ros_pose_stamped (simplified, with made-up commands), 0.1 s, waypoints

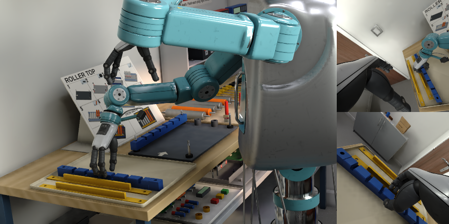R 541 -16 41, 0 0 -100, 34 94 0, 30, tips 15 26 123, 21 70 125, 4 71 125. L 412 89 336, 0 0 -100, -100 0 0, 96, tips 15 12 123, 21 -106 124, 4 -106 125. Base. Camera 69 1482 623, 18 -95 -26, -98 -16 -8
right_pose: {position: {x: 0.5409, y: -0.0157, z: 0.0415}, orientation: {x: -0.171, y: -0.985, z: -0.001, w: 0.002}}
right_gripper: {position: 0.0301}
right_thumb: {thumb_x: 0.0153, thumb_y: 0.0256, thumb_z: 0.1234}
right_index: {index_x: 0.0214, index_y: 0.0703, index_z: 0.1254}
right_middle: {middle_x: 0.0040, middle_y: 0.0710, middle_z: 0.1248}
left_pose: {position: {x: 0.4122, y: 0.0888, z: 0.3363}, orientation: {x: -0.707, y: 0.707, z: 0.000, w: 0.000}}
left_gripper: {position: 0.0960}
left_thumb: {thumb_x: 0.0152, thumb_y: 0.0120, thumb_z: 0.1231}
left_index: {index_x: 0.0212, index_y: -0.1057, index_z: 0.1242}
left_middle: {middle_x: 0.0041, middle_y: -0.1062, middle_z: 0.1253}
base: {forward: 0.0000, left: 0.0000, turn_left: 0.000}

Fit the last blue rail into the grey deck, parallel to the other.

right_pose: {position: {x: 0.5408, y: -0.0158, z: 0.0369}, orientation: {x: -0.177, y: -0.984, z: -0.002, w: 0.000}}
right_gripper: {position: 0.0342}
right_thumb: {thumb_x: 0.0154, thumb_y: 0.0225, thumb_z: 0.1243}
right_index: {index_x: 0.0214, index_y: 0.0712, index_z: 0.1259}
right_middle: {middle_x: 0.0036, middle_y: 0.0718, middle_z: 0.1250}
base: {forward: 0.0002, left: -0.0002, turn_left: 0.000}
